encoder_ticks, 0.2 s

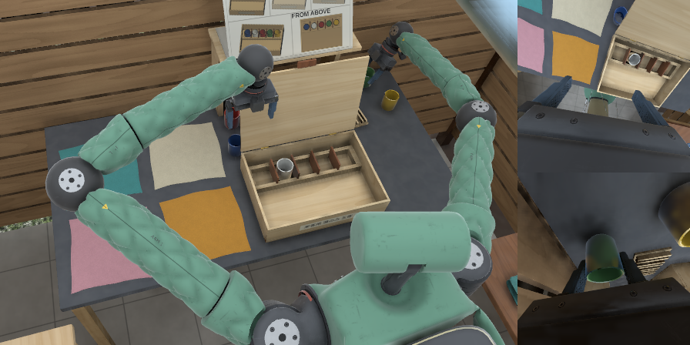R joints 87 45 -99 45 -54 85 -101, 967 -537 64, -6 50 -87, -99 -11 0, 57. L joints 116 41 -90 114 -66 97 -105, 634 99 404, 0 0 -100, 0 -100 0, 110. Torso joints 582. Base. Camera -169 453 1450, 50 -25 -83, -35 -93 7
3036,2558,927,2556,1433,3017,902,57,3364,2512,1019,3344,1300,3149,848,110,582,0,0,2048

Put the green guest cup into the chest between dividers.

3056,2567,931,2571,1428,3032,918,53,3364,2512,1019,3344,1300,3149,848,110,582,0,0,2048
